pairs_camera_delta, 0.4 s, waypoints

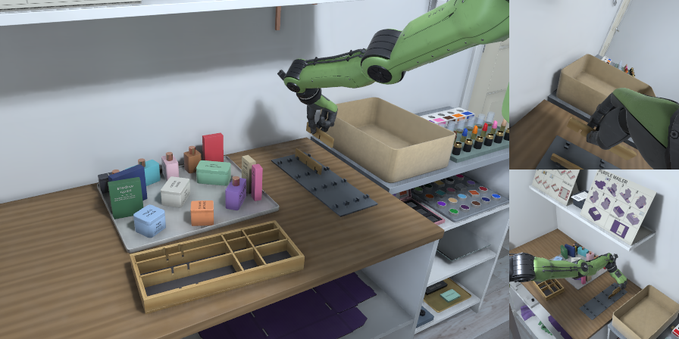R 182 -120 1375, -10 79 60, 88 -22 43, 0, tips 15 40 124, 22 55 125, 4 55 125, -10 40 66. Base. Camera 662, 2 -88 -48

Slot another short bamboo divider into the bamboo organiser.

position x=+1 y=-28 z=-17 rotation rx=-0.1 ry=-0.3 rz=+0.2 grip=-1 thumb thumb_x=+0 thumb_y=+5 thumb_z=-2 index index_x=+0 index_y=-3 index_z=-1 middle middle_x=+0 middle_y=-3 middle_z=-2 ring ring_x=+1 ring_y=+0 ring_z=+0 | base forward=+0 left=+0 turn_left=+0.0
